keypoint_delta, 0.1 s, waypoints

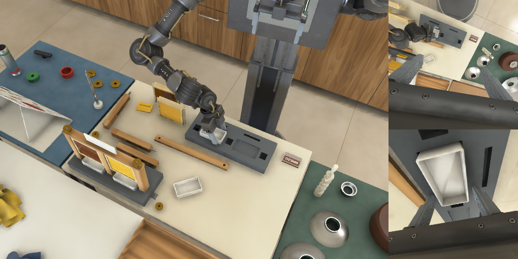R 90 1154 793, 30 94 -16, 47 0 88, 72. L 224 631 779, 0 100 0, 93 0 -36, 110. Base. Camera 1210, -1 82 58, 100 1 0

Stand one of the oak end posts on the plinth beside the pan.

R490473501498500499499501498 L499501499 B501500500
